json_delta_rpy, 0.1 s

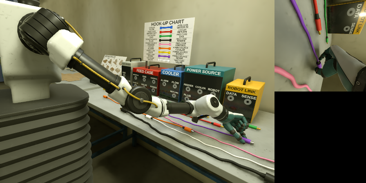R 664 -527 12, 11 -72 -69, 99 14 0, 17, tips 14 25 124, 15 68 125, 7 45 65, -10 41 57, -22 42 52. Base. Camera -60 -702 377, 60 75 -28, 79 -62 3

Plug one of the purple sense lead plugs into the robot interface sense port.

{"arm": {"position": {"x": 0.0, "y": -0.2, "z": 0.4}, "grip": 0.20, "middle": {"middle_x": -0.5, "middle_y": 0.6, "middle_z": 2.3}}}
